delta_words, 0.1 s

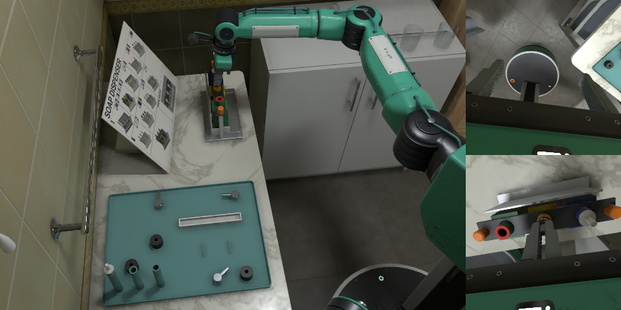R -49 1004 1069, -15 99 -1, -11 -1 99, 6. L 141 814 174, 0 100 0, -56 0 83, 110. Base. Camera 1175, 0 79 61, 100 0 0

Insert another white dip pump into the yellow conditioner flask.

R right 1 down 5 close 6 L right 0 tipaway 0
